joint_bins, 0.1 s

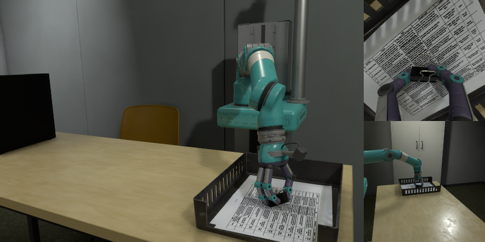R joints -20 79 37 -9 62 31, 603 223 22, 14 16 -98, 85 -52 3, 30, tips 0 -26 122, 10 13 121, -10 25 124. Torso joints 539. Camera 1266 348 323, -86 -47 -18, -48 88 -3

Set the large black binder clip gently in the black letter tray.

128 128 128 128 128 128 39 128 124 129 128 128 128 128 134 130 128
